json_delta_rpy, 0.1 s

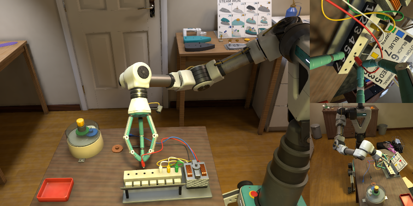R 603 186 100, -7 70 -71, -7 70 71, 29, tips 0 -47 200, 8 4 197, -6 1 195. Camera 506 773 719, 6 -83 -56, -100 -5 -4

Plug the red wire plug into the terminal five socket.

{"arm": {"position": {"x": -1.8, "y": 3.3, "z": -1.3}, "rotation": {"roll": -0.1, "pitch": -0.5, "yaw": 0.0}, "grip": 0.08}}
